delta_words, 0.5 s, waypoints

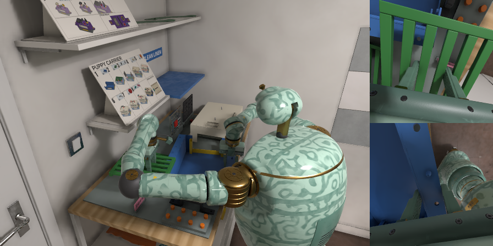R 209 723 987, 0 100 1, 98 0 -22, 39. L -157 666 901, 0 100 -1, -24 -1 -97, 47. Base. Camera 1728, -1 45 89, 100 1 0

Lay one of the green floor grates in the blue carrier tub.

R left 27 up 2 away 8 cw 7 tipleft 1 close 10 L up 1 tipaway 0 close 10 B500500500
